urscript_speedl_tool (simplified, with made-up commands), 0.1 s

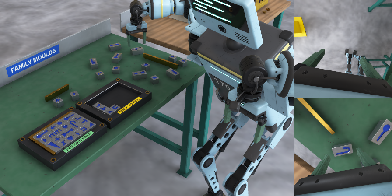R -60 928 1880, 0 100 0, -91 0 -42, 83. L 296 722 866, 0 100 0, -60 0 80, 110. Base. Camera 997, 0 57 82, 100 0 0

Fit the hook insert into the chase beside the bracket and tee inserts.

right: speedl(in_tool([-0.010, -0.004, -0.002, -0.04, 0.05, -0.03]), a=5)
right: rq_move(62)
left: speedl(in_tool([0.000, 0.000, 0.000, 0.00, 0.00, 0.00]), a=5)
left: rq_move(0)
set_base([0.000, 0.000, 0.00])
